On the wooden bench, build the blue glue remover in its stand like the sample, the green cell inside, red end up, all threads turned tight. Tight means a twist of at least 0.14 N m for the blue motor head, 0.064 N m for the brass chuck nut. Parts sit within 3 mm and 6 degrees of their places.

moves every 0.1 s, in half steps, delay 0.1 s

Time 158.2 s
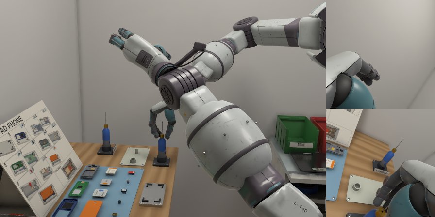C515 R498622612501600501408500540020t522538653i534578654m509578654e595526683 L483526518499500600590543501119t521514652i530370654m506370654e576604401

R500498504497420502500
R499500503496434500500
R499502503496440500500
R498500501497446499500e497466499
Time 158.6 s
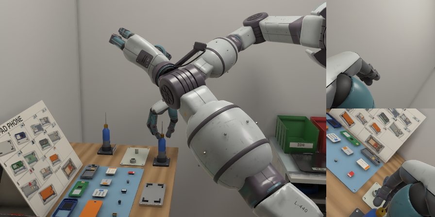C515 R499622613500600502402501481020t522538653i534578654m509578654e604522687 L483526518499500600591543501119t521514652i530370654m506370654e576604401

R498498501497454499500
R498498501497458499500
R499500503497458499500
R497500502500460500500e491506496
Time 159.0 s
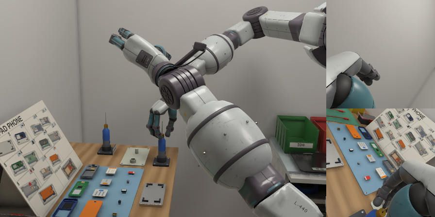C515 R498622613500600501415500447020t522538653i534578654m509578654e603515686 L483526518499500600591542501119t521514652i530370654m506370654e576604401

R497500502500470500500
hold
hold
R499498498
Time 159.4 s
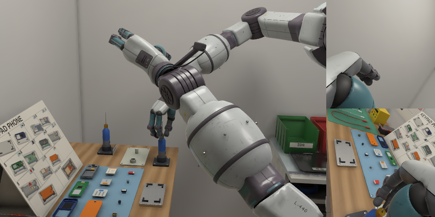C515 R498622613500600501429500430020t522538653i534578654m509578654e602517686 L483526518499500600591542501119t521514652i530370654m506370654e577604401

hold
R500500500
Ri500501500
Rt500504500i500497500m500496500
Rt500505500i500496500m500495500
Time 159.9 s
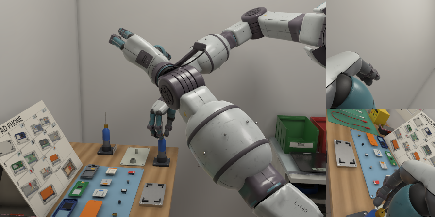C515 R498622613500600501428500430020t522538653i534578654m509578654e602517686 L483526518499500600591542501119t521514652i530370654m506370654e577604401

Rt500505500
Rt500505500i500496500m500495500
Rt500504500i500496500m500495500
R500500500500502500500t499500500i500496500m499500500
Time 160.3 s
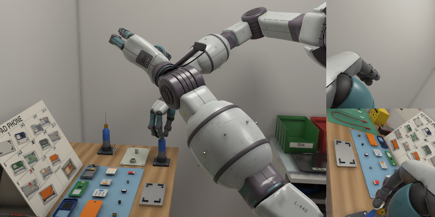C515 R498622613500600501428500430011t522543653i534574654m509574654e602517686 L483526518499500600591542501119t521514652i530370654m506370654e577603401

Ri500495500
Ri500495500m500501499
Ri500495500
Rt500504499i499499499m500498499
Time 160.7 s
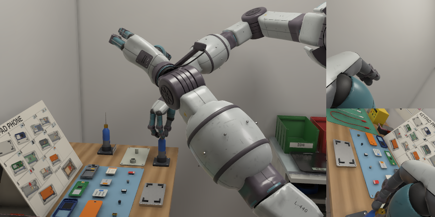C515 R498622613500600501428500431008t521543654i534569655m509574655e602516686 L483526518499500600591542501119t521514652i530370654m506370654e577604401

R500502500499512498500t501508498i499499499m500497499e507506503
R500502500499530498500
R500500500500542500500t501508498i499498499m500497499
R502500499500544500500i499497499m500496499
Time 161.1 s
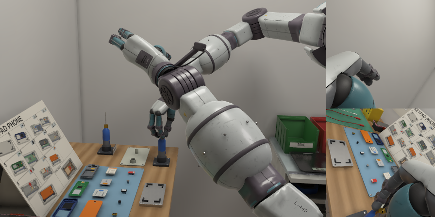C515 R498622613501600500421501439006t521545653i534569654m509573654e603517686 L483526518499500600591542501119t521514652i530370654m506370654e577604401

R502500499498546501500t501509497i499496498m499495498
R500500500500552500500t502510497m499494498
R500500500500556500500t502511497m499493497
R500498500501558502500t502509497m500494497
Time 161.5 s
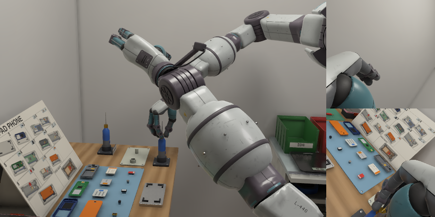C515 R499622613501600499405501470004t520546653i533567654m509573655e605521687 L483526518499500600591542501119t521514652i530370654m506370654e577604401

R500498500503568501500t502507498i500498500e477522491
R497500499502582499500t502505499i500499500m500494498
R497500499500590500500t502506498i499497499e438522473
R499500498502596499500t502508498m500494498
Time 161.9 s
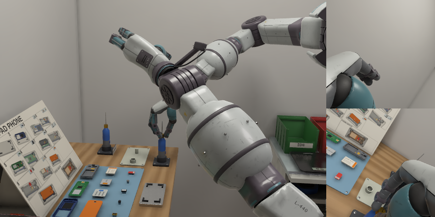C515 R498622612501600499402501521004t520546653i534567654m509573654e601526686 L483526518499500600590543501119t521514652i530370654m506370654e577603401

R499502498503600498500t502510497i499497499m500493497e408524452
R499502498503600498500
R499502498503600498500i499496499m499493497e408526442
R499504498504600495500t502511497
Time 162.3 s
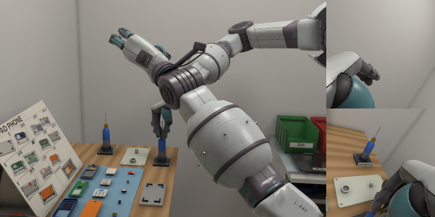C515 R498622612499600498442501581004t521545653i534567654m509573655e584532677 L483526518499500600590543501119t521514652i530370654m506370654e577603401

R497502499503598493500e427534442
R500502500501598494500e439530446
R502502499502574496500e456512461
R502502499502534496500
